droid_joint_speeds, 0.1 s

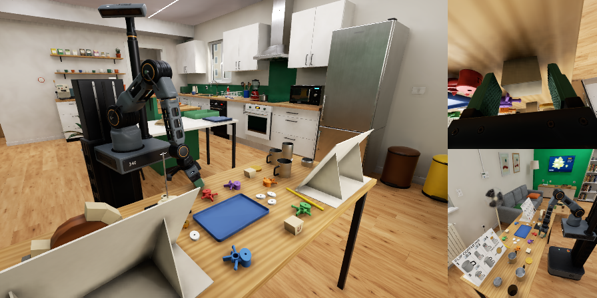R joints -12 45 127 107 20 -160, 416 138 815, 17 37 -91, -92 40 0, 66. Torso joints 554. Base. Camera 1089 -483 1286, -60 74 -32, 78 63 0

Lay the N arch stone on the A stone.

[0.01, 0.03, 0.00, 0.06, 0.01, -0.07, 0.30, 0.000, 0.000, 0.000, 0.00]
